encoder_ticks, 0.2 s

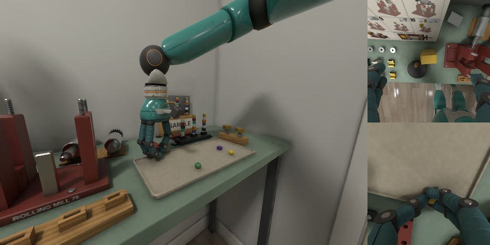R joints 132 67 -112 113 101 -62 -42, 476 -174 800, 0 1 -100, -32 95 1, 0, tips 0 -9 145, 12 5 145, -12 12 146. L joints 151 73 -97 89 -60 100 -43, 509 225 1079, 0 0 -100, 0 -100 0, 126, tips 0 75 145, 12 -74 147, -12 -74 147. Torso joints 366. Base. Head -34 10. Camera 169 -52 944, 81 -55 -18, -56 -83 0
3548,2810,769,3336,3195,1346,1568,0,0,-9,145,12,5,145,-12,12,146,3767,2882,946,3066,1370,3191,1558,126,0,75,145,12,-74,147,-12,-74,147,366,0,0,2048,1658,2167

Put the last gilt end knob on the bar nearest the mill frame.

3552,2809,771,3332,3202,1337,1570,0,0,-2,141,12,4,145,-12,4,144,3767,2883,946,3066,1370,3191,1558,126,0,75,145,12,-74,147,-12,-74,147,366,0,0,2048,1658,2167
